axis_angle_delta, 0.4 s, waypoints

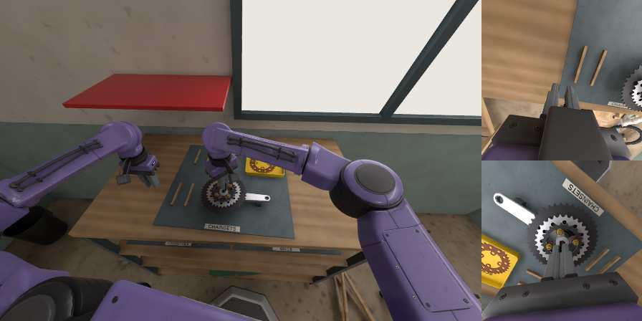R 451 153 123, 0 1 -100, -79 61 0, 4. L 398 406 123, 0 0 -100, 13 -99 0, 16. Base. Head 13 46. Camera 129 18 596, 68 15 -72, 22 -98 0

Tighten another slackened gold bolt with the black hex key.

right position: 1.0 -0.9 0.2; rotation: 0.00 0.00 1.00 57.2; gripper: 0.0
left position: 0.0 0.0 0.0
base: 0.0 0.0 0.0
head: -0.1 0.0
